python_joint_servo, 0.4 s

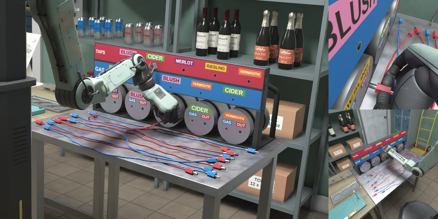R joints -4 14 90 -32 -87 103, 659 -66 42, 40 11 -91, -6 -99 -14, 3, tips 23 40 127, 25 69 129, 8 55 76, -14 52 67. Torso joints 704. Base. Camera -859 -987 558, 82 51 -25, 54 -84 7
arm.servo_j([-0.069, 0.247, 1.572, -0.557, -1.525, 1.800])
arm.gripper.move(0.003)
arm.move_thumb(0.023, 0.040, 0.127)
arm.move_index(0.025, 0.069, 0.129)
arm.move_middle(0.008, 0.055, 0.076)
arm.move_ring(-0.014, 0.052, 0.067)
torso.move(0.704)
base.move(0.000, 0.000, 0.000)

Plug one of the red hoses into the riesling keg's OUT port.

arm.servo_j([-0.070, 0.252, 1.568, -0.557, -1.528, 1.799])
arm.gripper.move(0.000)
arm.move_thumb(0.025, 0.055, 0.120)
arm.move_index(0.027, 0.057, 0.124)
arm.move_middle(0.008, 0.054, 0.076)
